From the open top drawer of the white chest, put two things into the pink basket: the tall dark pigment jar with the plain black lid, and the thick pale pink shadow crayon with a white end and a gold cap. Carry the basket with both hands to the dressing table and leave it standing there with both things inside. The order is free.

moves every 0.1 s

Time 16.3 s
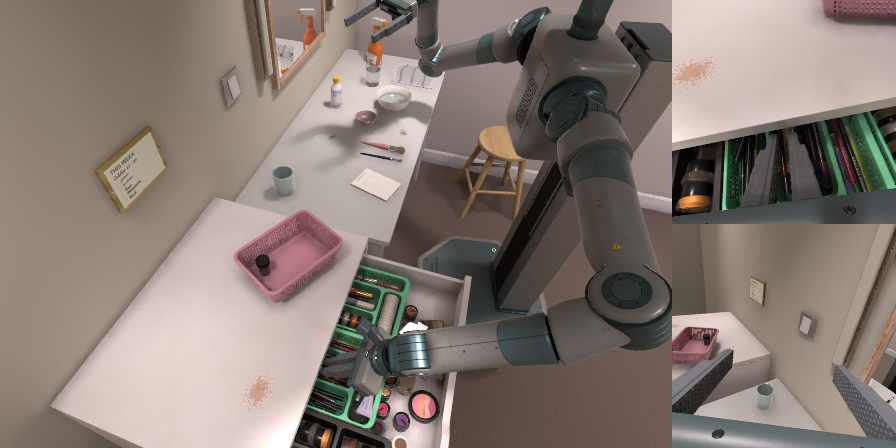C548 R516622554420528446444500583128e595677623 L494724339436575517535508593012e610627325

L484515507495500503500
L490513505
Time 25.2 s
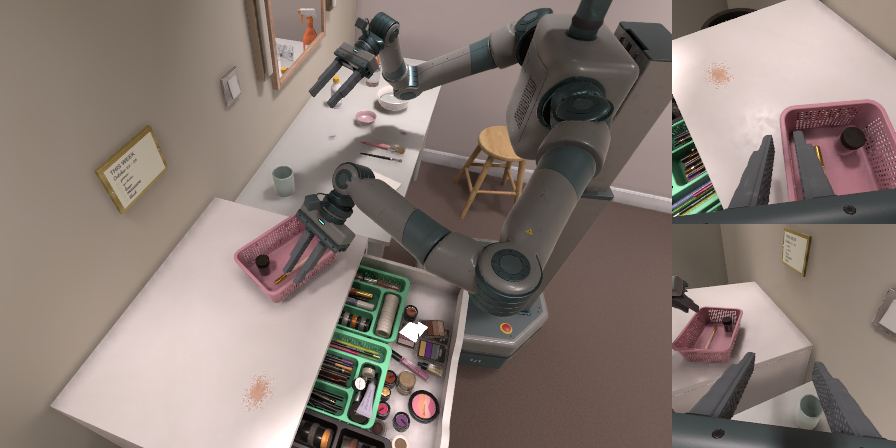C548 R487648496434549443437505577073e563678580 L475688378449578465431487571026e571636343

R474522448502498494500
R474522448502498494492
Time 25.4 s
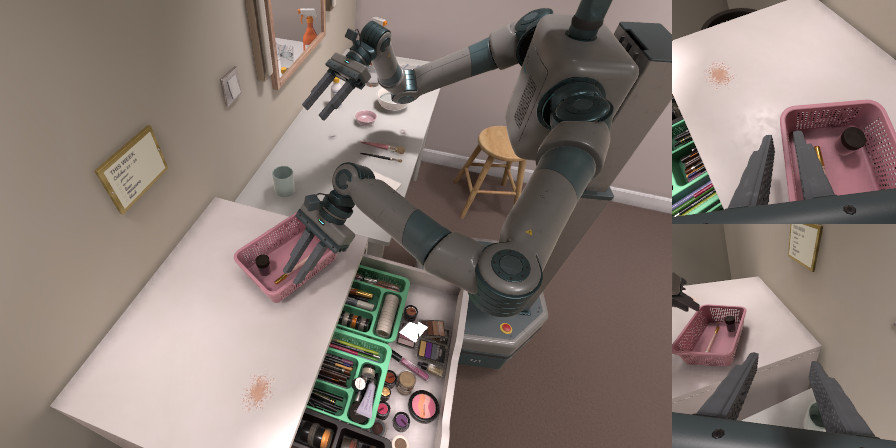C548 R483651489436552443436506577065e560677573 L475688377449578465431487571026e571636343

R474523448502497494500
R474523449502498495493
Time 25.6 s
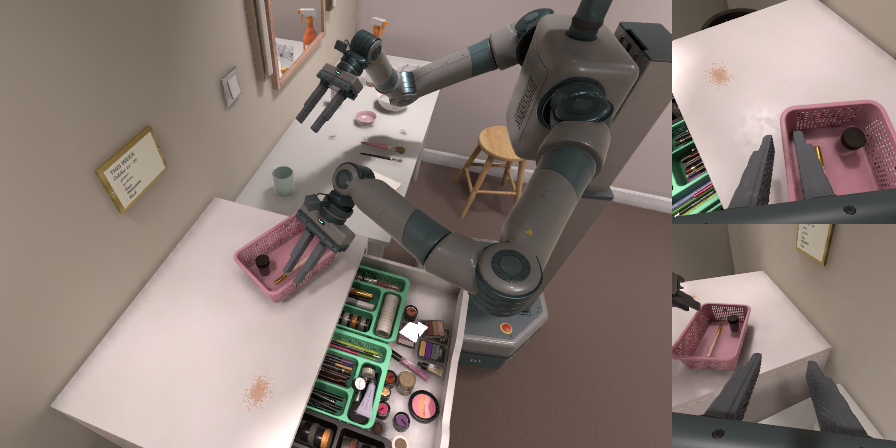C548 R477656477440556443435507575057e557675565 L475688377449578465431487571026e571636343

R474523449502498495500
R474522449502498495492e487484452
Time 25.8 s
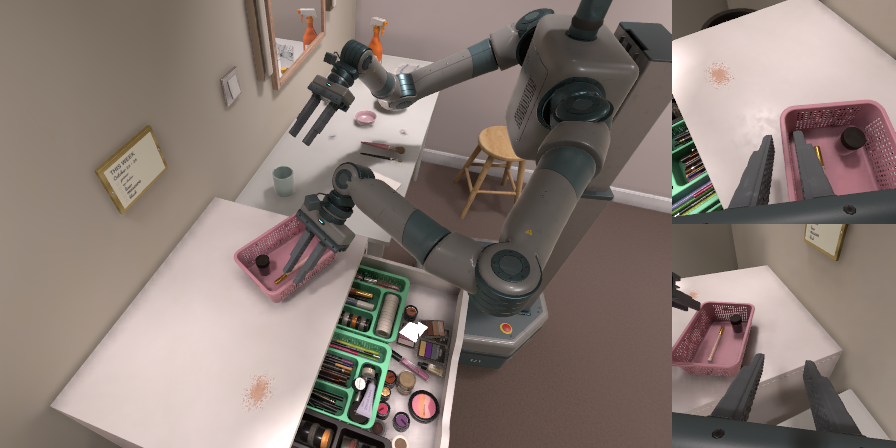C548 R474659470442558443434508575050e555673558 L475688377449578465431487571026e571636343

R474522449502497494500e488481450
R474522448502497494492
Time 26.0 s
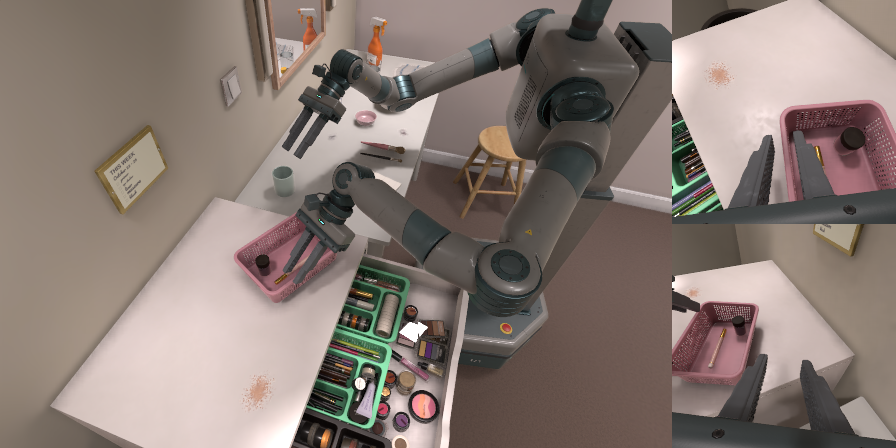C548 R469664461445561443433509574042e553670549 L475688378449578465431487571026e571636343

R475522448502498495500e488471453
R477524448502498495492e488464457
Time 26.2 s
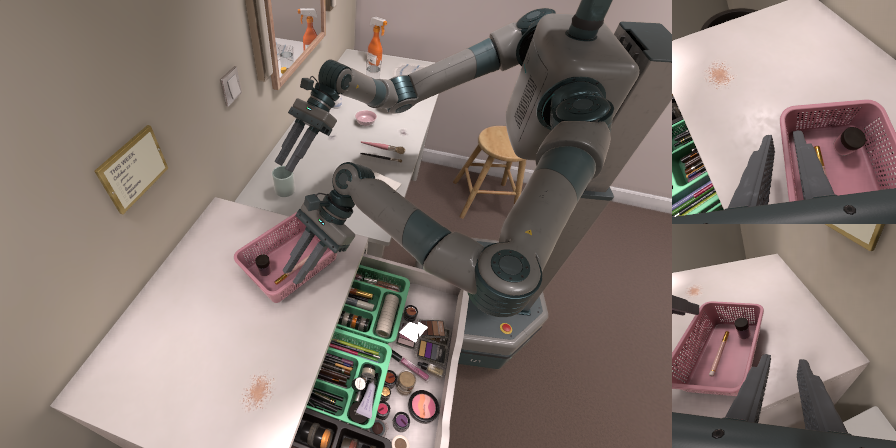C548 R463669449450565443432511572034e551665540 L475688377449578465431487571026e571636343

R483528450502498496500e490464462
R491531452501499496500e495472461
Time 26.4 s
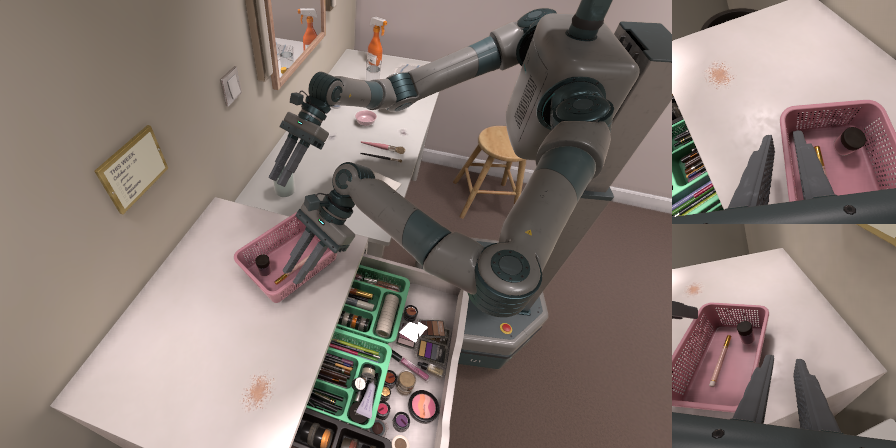C548 R461672441452567443431512572026e549658533 L475688377449578465431487571026e571636343

R501532459e499484469
R509530467500500499500e503496477
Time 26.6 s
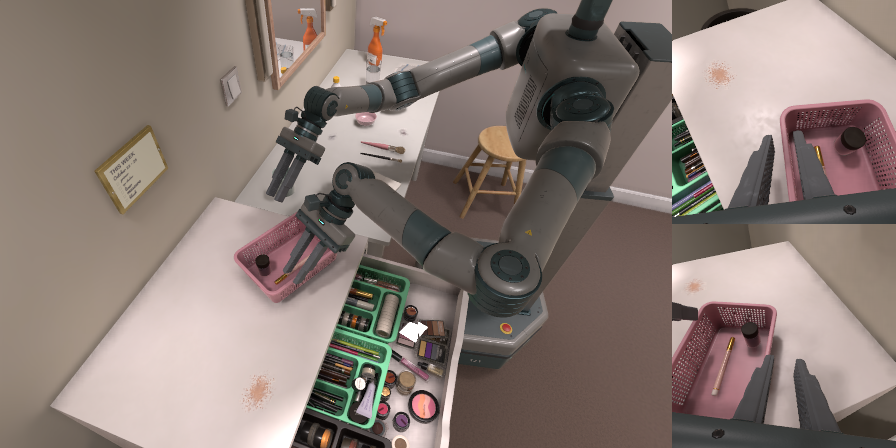C548 R459680431454569444431513571026e549655527 L475688377449578465431487571026e571636343

R512524479
R511516488
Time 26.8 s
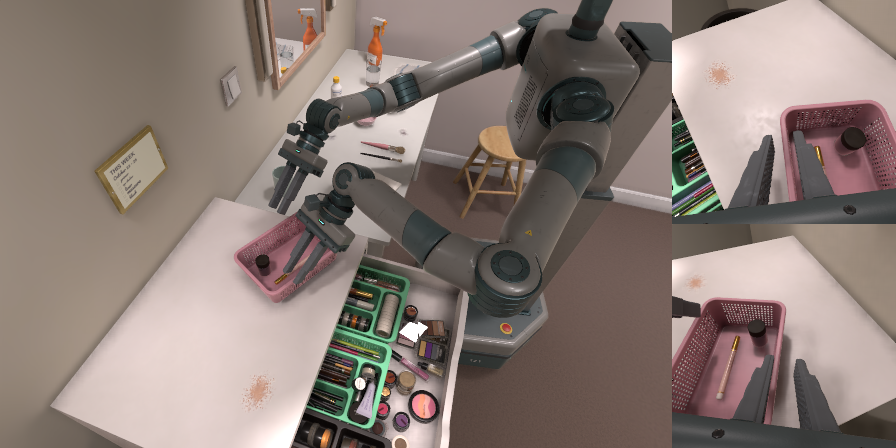C548 R461685426454569444431512571026e550656525 L475688377449578465431487571026e571636343

R507507494
hold
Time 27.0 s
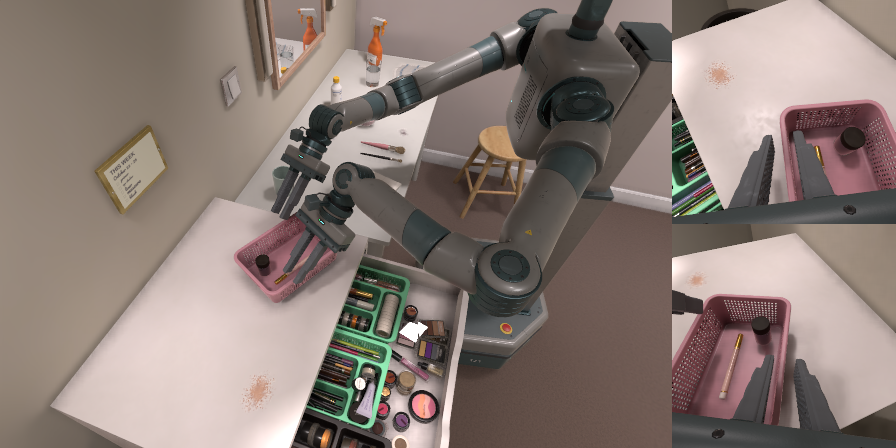C548 R462687425454569444431513571026e550657525 L475688378449578465431487571026e571636343

hold
R502499501
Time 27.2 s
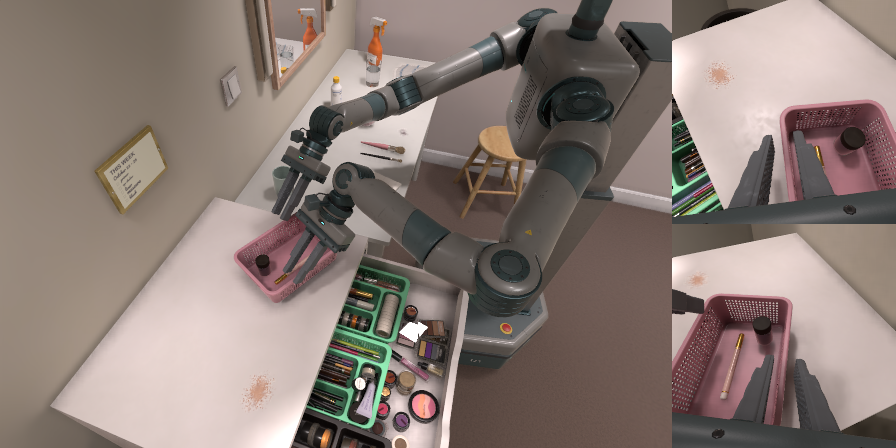C548 R463687424454569444431513571026e550657524 L475688378449578465431487571026e571636343

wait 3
R502498502 L501498501
R503497502 L501498502
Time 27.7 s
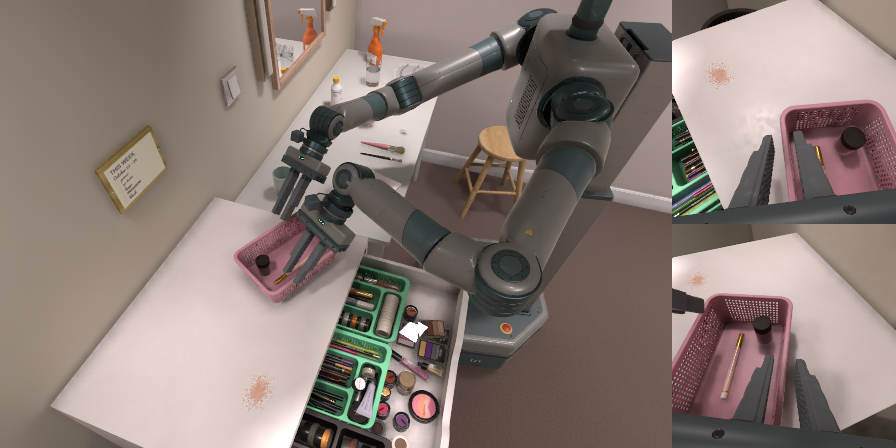C548 R463687424454569443431513571026e550657525 L475688377449578465431487571026e571636343

hold
hold
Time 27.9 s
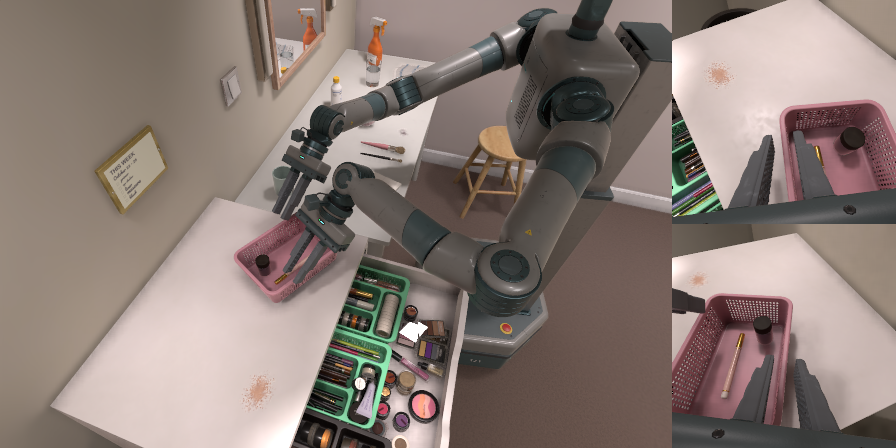C548 R463687425454569443431513571026e550657525 L475688378449578465431487571026e571636343

hold
R502504501 L501503502
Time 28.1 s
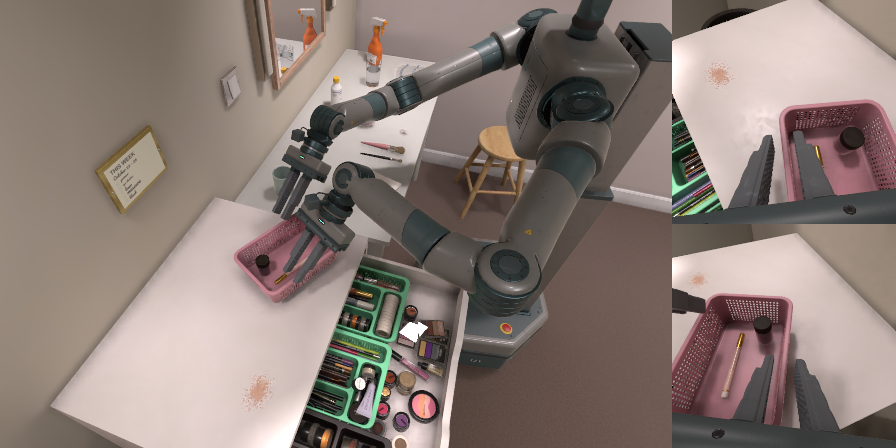C548 R463687425454569443431513571026e550657525 L475688378449578465431487571026e571636343

R502510500500500500497 L501509502500500501497
R503519499 L500519503
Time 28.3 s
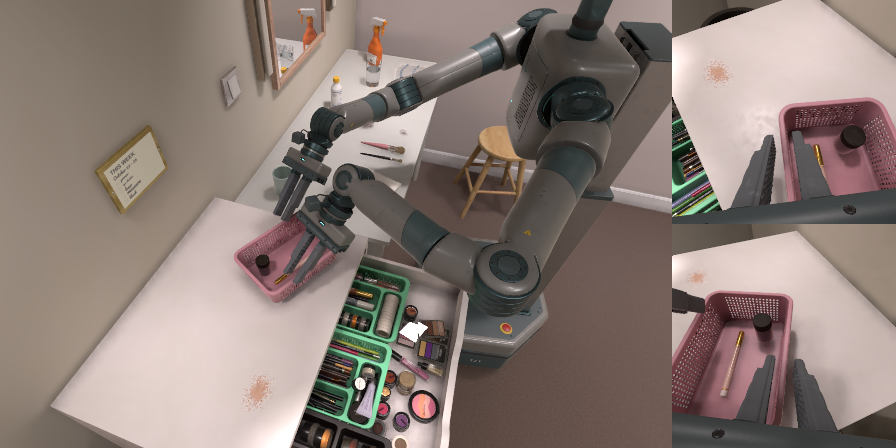C548 R463689425454569444431513571023e551658525 L475690378448578465431487571023e571636343

R503525498500500499497 L499525504500499500497
R503524498 L499524504
